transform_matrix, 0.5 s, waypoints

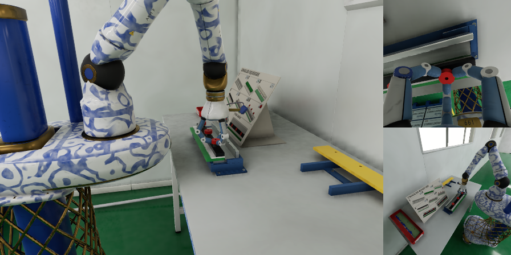R 382 56 75, 0 1 -100, -71 -70 0, 24, tips 0 -21 132, 17 10 132, -17 9 132. Base. Camera 165 -772 406, 16 94 -30, 98 -18 -4
matrix: 0.703 -0.712 -0.002 0.382 -0.712 -0.703 0.006 0.056 -0.005 -0.003 -1.000 0.075; gripper: 0.024; thumb: 0.000 -0.021 0.132; index: 0.017 0.010 0.132; middle: -0.017 0.009 0.132
base: 0.000 0.000 0.000

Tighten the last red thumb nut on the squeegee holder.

matrix: -0.037 -0.999 -0.003 0.382 -0.999 0.037 0.000 0.056 0.000 0.003 -1.000 0.076; gripper: 0.009; thumb: 0.000 -0.015 0.129; index: 0.009 0.004 0.127; middle: -0.009 0.004 0.127
